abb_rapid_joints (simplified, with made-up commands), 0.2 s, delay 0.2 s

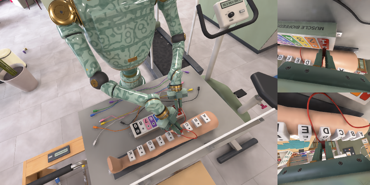R joints 42 0 -56 59 24 -43 37, 597 53 145, 67 39 -63, -50 87 0, 11. L joints 10 24 -39 95 14 -52 47, 471 148 74, 69 -19 -70, 26 97 0, 11. Torso joints 471. Base. Camera 716 -163 825, -52 15 -84, 40 91 -9
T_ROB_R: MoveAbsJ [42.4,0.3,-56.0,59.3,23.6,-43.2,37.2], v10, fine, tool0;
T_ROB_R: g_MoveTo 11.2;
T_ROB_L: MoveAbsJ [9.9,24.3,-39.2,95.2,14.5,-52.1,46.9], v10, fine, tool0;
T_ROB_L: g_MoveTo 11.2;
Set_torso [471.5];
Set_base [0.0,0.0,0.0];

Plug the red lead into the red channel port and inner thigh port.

T_ROB_R: MoveAbsJ [43.2,-1.2,-56.7,54.6,24.2,-40.5,35.8], v100, fine, tool0;
T_ROB_R: g_MoveTo 0.0;
T_ROB_L: MoveAbsJ [10.7,23.7,-39.8,92.2,14.4,-50.2,46.3], v60, fine, tool0;
T_ROB_L: g_MoveTo 0.0;
Set_torso [470.5];
Set_base [-0.1,-0.1,0.0];
